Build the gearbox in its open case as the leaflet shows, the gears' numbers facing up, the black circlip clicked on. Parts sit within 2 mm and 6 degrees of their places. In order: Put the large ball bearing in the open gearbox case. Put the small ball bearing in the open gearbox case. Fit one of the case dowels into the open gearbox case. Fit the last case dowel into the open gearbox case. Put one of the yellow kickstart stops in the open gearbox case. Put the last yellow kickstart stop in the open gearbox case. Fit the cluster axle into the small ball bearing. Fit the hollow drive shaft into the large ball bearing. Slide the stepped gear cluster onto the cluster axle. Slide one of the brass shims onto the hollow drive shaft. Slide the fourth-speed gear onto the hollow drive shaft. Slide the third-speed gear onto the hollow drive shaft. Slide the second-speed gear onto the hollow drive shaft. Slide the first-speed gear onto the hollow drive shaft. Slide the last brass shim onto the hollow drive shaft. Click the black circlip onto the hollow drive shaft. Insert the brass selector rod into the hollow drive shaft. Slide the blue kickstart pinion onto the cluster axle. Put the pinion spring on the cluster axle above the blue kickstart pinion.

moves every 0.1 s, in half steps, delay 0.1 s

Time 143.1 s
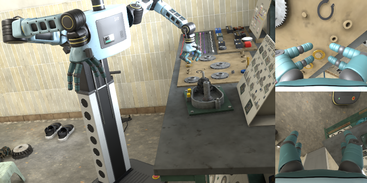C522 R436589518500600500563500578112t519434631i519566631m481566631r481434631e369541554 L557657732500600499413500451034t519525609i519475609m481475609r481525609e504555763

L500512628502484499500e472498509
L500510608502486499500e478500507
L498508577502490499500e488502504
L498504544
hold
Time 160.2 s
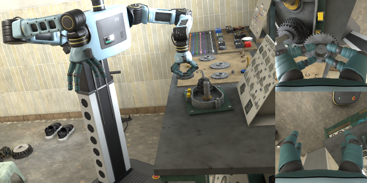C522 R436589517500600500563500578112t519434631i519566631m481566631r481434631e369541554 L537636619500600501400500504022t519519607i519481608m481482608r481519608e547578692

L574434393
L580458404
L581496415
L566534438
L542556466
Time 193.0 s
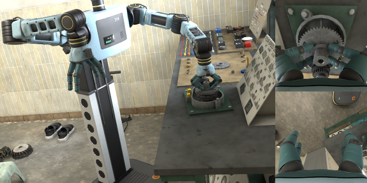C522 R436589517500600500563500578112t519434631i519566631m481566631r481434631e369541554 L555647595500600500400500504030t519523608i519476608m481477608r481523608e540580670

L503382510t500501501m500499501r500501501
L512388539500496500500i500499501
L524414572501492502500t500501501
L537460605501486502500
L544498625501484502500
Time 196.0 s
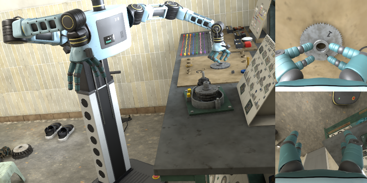C522 R436589518500600500563500578112t519434631i519566631m481566631r481434631e369541554 L599660718500600500411500453032t519524609i519476609m481476609r481524609e534572741

hold
hold
hold
L498500497
hold
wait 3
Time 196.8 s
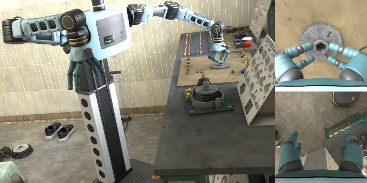C522 R436589518500600500563500578112t519434631i519566631m481566631r481434631e369541554 L599660717500600500411500454032t519524609i519476609m481476609r481524609e534572741

L498510501
L498520501
L498528501
L498528501
L498522501
L497514500500500500500
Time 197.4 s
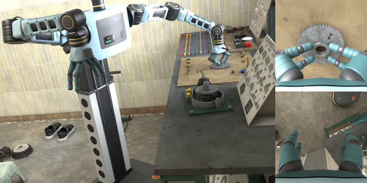C522 R436589518500600500563500578112t519434631i519566631m481566631r481434631e369541554 L599664718500600500411500453032t519524609i519476609m481476609r481524609e535574739

hold
L498502501
hold
hold
hold
Lt500495500i500505500m500505500r500495500
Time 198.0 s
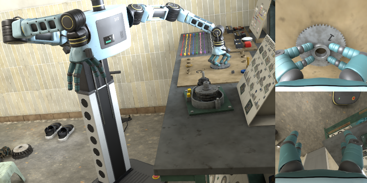C522 R436589518500600500563500578112t519434631i519566631m481566631r481434631e369541554 L599665717500600500411500453032t519524609i519476609m481476609r481524609e535575739

hold
Lt500495500i500505500m500505500
Lt500501500i500501500m500501500r500499500
Lt500496497i500507495m500508495r500492495
Lt500491493i500514490m500515490r500485490
Lt500488491i500518486m500519486r500481486
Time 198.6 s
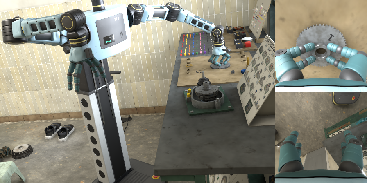C522 R436589518500600500563500578112t519434631i519566631m481566631r481434631e369541554 L599666718500600500411500454021t519519607i519481607m481480608r481520608e535575739

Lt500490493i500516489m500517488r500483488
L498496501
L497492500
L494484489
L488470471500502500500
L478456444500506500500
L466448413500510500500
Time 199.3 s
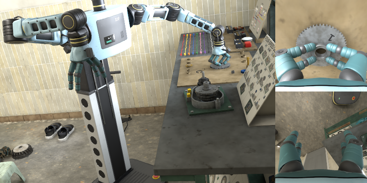C522 R437589518500600500563500578112t519434631i519566631m481566631r481434631e369541554 L599664715500600500411500454021t519518607i519481608m481481608r481519608e534573740

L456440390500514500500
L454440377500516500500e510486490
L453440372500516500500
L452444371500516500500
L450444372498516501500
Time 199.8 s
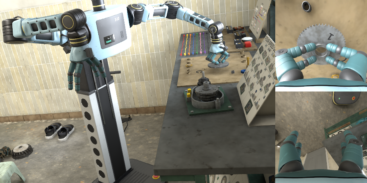C522 R437589518500600500563500578112t519434631i519566631m481566631r481434631e369541554 L591653692500600501407500463018t519517607i519483607m481483607r481517607e536571738

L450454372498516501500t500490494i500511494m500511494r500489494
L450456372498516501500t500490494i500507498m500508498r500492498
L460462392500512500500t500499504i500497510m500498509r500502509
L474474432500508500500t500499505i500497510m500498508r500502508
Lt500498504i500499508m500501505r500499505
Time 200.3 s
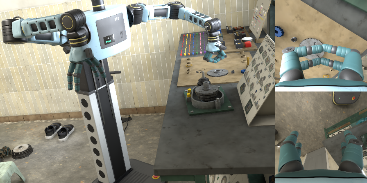C522 R436589517500600500563500578112t519434631i519566631m481566631r481434631e369541554 L581644667500600501404500473000t519509607i519496604m481493606r481507606e541573730

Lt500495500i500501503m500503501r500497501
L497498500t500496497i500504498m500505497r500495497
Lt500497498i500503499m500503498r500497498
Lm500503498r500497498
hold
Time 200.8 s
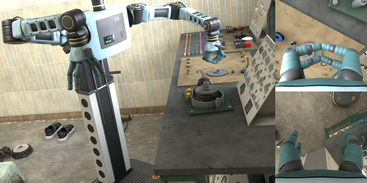C522 R436589518500600500563500578112t519434631i519566631m481566631r481434631e369541554 L580643665500600500403500474000t519507610i519495608m481494609r481506609e541573729

L502508513500502500500t500501498i500499499m500500499r500500499
L510522533500506500500t500509499i500490500m500491500r500509500
L518538557500512500500t500515499i500482501m500483500r500517500
L525554576500516500500t500515500i500482501m500483500r500517500
L528562587500518500500t500510500
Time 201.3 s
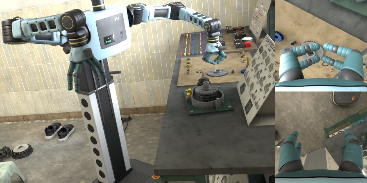C522 R436589518500600500563500578112t519434631i519566631m481566631r481434631e369541554 L583647670500600500402500478018t519518609i519484609m481483609r481517609e540573732

L529564591499518498500t500504500i500495500m500495500r500505500
L526556581499516498500
L520546565500514500500
L514530545
hold
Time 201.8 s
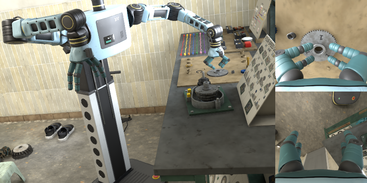C522 R436589518500600500563500578112t519434631i519566631m481566631r481434631e369541554 L588659686500600500401500489032t519524609i519476609m481476609r481524609e537574735

hold
hold
hold
L497510502499500498500
L497522502
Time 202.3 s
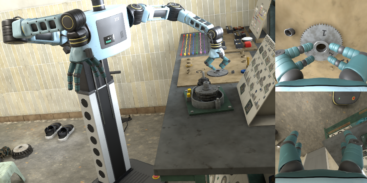C522 R436589518500600500563500578112t519434631i519566631m481566631r481434631e369541554 L589660688500600500400500490032t519524609i519476609m481476609r481524609e537574736

L497528502
L497528502
L500522503
L498514501
L498506501
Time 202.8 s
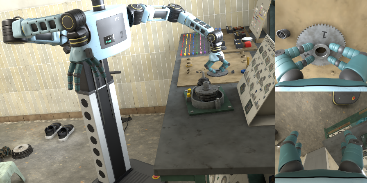C522 R436589518500600500563500578112t519434631i519566631m481566631r481434631e369541554 L589665688500600500400500491032t519524609i519476609m481476609r481524609e538576734

hold
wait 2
Lt500495500i500505500m500505500r500495500
hold
Lt500495500i500505500m500505500r500495500
Lt500498499i500503498m500503498r500497498
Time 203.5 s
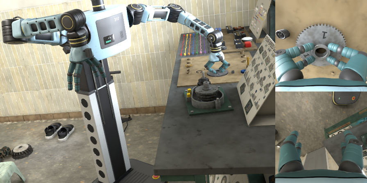C522 R436589518500600500563500578112t519434631i519566631m481566631r481434631e369541554 L589665688500600500400500491026t519520609i519478609m481479609r481521609e538576734

Lt500494495i500511493m500511493r500490493
Lt500489492i500517488m500517488r500483488
L498500501t500489492i500518487m500518487r500483488
L498494501
L498478501
L497456500m500516488
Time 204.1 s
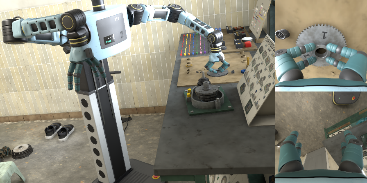C522 R436589518500600500563500578112t519434631i519566631m481566631r481434631e369541554 L588665688500600500400500491022t519519607i519481608m481481608r481519608e538576735

L493426485i500516488
L485404464500502500500
L474394432
L463406405500504500500
L457424384500504500500
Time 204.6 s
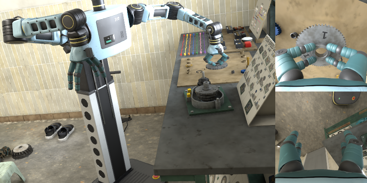C522 R436589518500600500563500578112t519434631i519566631m481566631r481434631e369541554 L585649679500600500400500492022t519519607i519481608m481481608r481519608e537572736

L454436374500506500500
L452442371500506500500e535504431
L452444371500506500500e535502423
L450446372500506500500e533504415
L450446372e529502410
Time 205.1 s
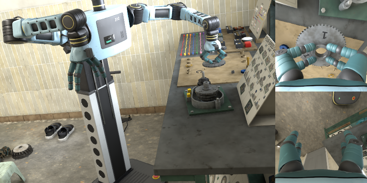C522 R437589518500600500563500578112t519434631i519566631m481566631r481434631e369541554 L576638653500600500400500495022t519519607i519481608m481481608r481519608e544573722

L450446372500506500500e527502399
L452446371e522496393
L452446371499506498500e515496391
L450446372497506500500e508492386
L450446372e500488382
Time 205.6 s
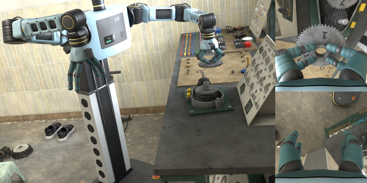C522 R436589517500600500563500578112t519434631i519566631m481566631r481434631e369541554 L567628626500600500400500499022t519519607i519481608m481481608r481519608e548573701

L449446373498506501500e492480378
L452452374499506498500
L452464374499506498500
L458500391
L469550423t500490494m500516489r500483487
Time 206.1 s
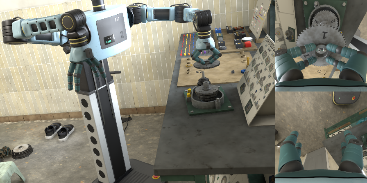C522 R436589517500600500563500578112t519434631i519566631m481566631r481434631e369541554 L557621600500600501400500503022t519519607i519481608m481481608r481519608e545570676

L481584459499502498500
L492590486
L497568500
L499538506
hold
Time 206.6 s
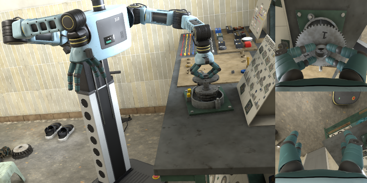C522 R436589517500600500563500578112t519434631i519566631m481566631r481434631e369541554 L555636594500600501400500504022t519519607i519481608m481481608r481519608e541576670

hold
hold
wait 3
L499494506
hold
L499494506
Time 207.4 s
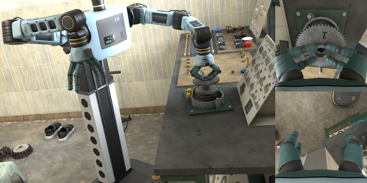C522 R436589517500600500563500578112t519434631i519566631m481566631r481434631e369541554 L555637594500600500400500504022t519519607i519481608m481481608r481519608e541576670

L499494506
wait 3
L498498504
L498500504
L498504504
L500506503
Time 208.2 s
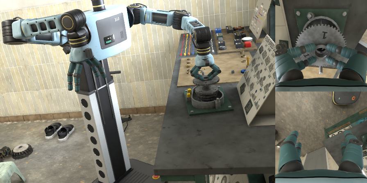C522 R436589517500600500563500578112t519434631i519566631m481566631r481434631e369541554 L555638595500600500400500504022t519519607i519481608m481481608r481519608e541577670

L500508503
L498508504r500483485
L498504504
hold
hold
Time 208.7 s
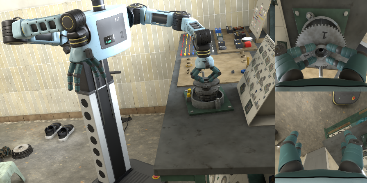C522 R436589517500600500563500578112t519434631i519566631m481566631r481434631e369541554 L555640594500600500400500504022t519519607i519481608m481481608r481519608e541578670

hold
L498506504
L498516504
L498524504
L498522504
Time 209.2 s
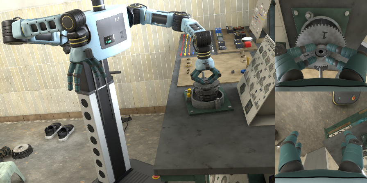C522 R436589517500600500563500578112t519434631i519566631m481566631r481434631e369541554 L555643594500600500400500504022t519519607i519481608m481481608r481519608e541579670

L498514504
hold
hold
hold
L500500503t500495498i500509495m500509495r500490494
Lt500501500i500500499m500500499r500501500
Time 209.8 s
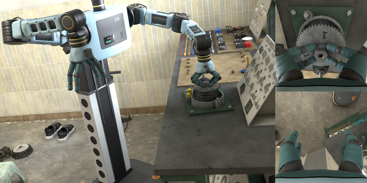C522 R436589517500600500563500578112t519434631i519566631m481566631r481434631e369541554 L555645594500600500400500504022t519519607i519481608m481481608r481519608e540580670

Lt500502500i500498500m500498500r500502500
Lt500504500i500496500m500496500r500504500
hold
hold
hold
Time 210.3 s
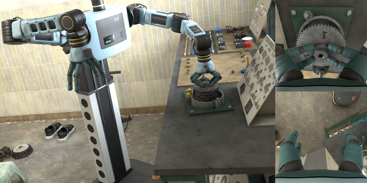C522 R436589517500600500563500578112t519434631i519566631m481566631r481434631e369541554 L555645595500600500400500504030t519523608i519477608m481477608r481523608e540580669

L498498504
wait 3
L500472503t500501501i500499501m500499501r500501501
L499442506
L501410514
L499396531500498500500t500501501m500499501r500501501
L500418566t500501501i500499501m500499501r500501501
